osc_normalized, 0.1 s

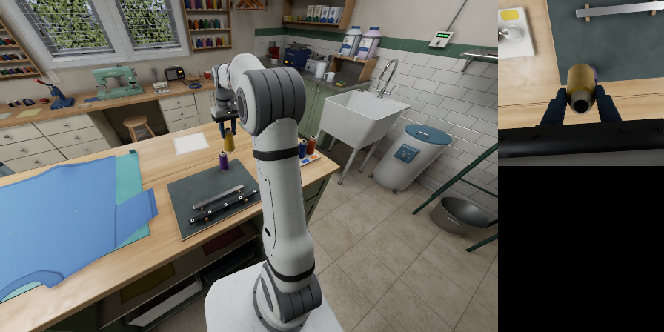R 617 -7 1145, 0 1 -100, -18 98 1, 39. Base. Camera 2 122 1531, 69 -25 -68, -34 -94 0

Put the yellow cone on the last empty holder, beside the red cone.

[-0.044, -0.133, -0.001, 0.000, 0.000, 0.000, 0.38, 0.000, 0.000, 0.000]
